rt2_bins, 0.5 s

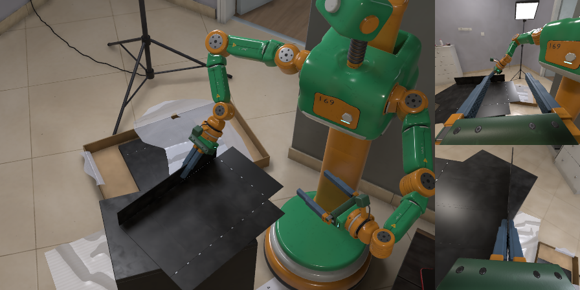R 380 -353 693, 67 -22 -71, -26 -96 6, 3. L 371 57 908, -38 -92 -7, -93 37 8, 80. Camera 1278 341 2093, -56 -36 -75, -53 85 0

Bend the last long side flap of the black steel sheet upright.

0 129 127 134 138 125 129 123 113 134 114 141 156 185 0
